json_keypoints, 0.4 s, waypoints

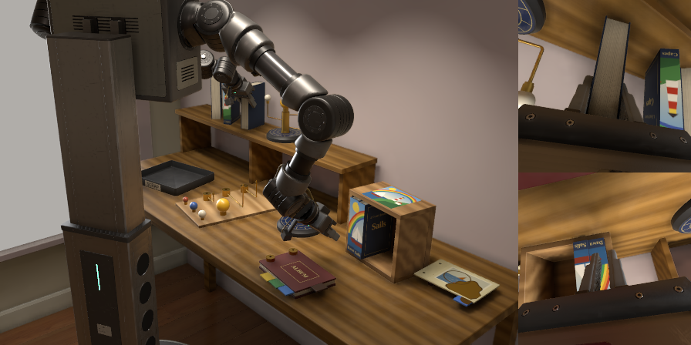R 156 -563 80, 58 -42 -70, 58 82 -1, 13. L 693 -90 303, 68 -15 -72, 22 98 0, 37. Base. Camera -1219 -859 788, 88 33 -35, 35 -93 0
{"right": {"points": [85.7, -512.3, 163.2, 146.2, -576.1, 79.9, 165.0, -549.4, 79.6]}, "left": {"points": [611.1, -71.5, 389.1, 699.2, -62.2, 303.2, 686.6, -117.7, 303.2]}, "base": [0.0, 0.0, 0.000]}

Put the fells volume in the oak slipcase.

{"right": {"points": [142.7, -482.1, 186.3, 221.5, -514.7, 100.4, 227.4, -482.6, 99.8]}, "left": {"points": [550.6, -20.1, 406.0, 629.0, -61.6, 324.5, 617.9, -78.2, 324.7]}, "base": [0.1, 0.0, 0.000]}
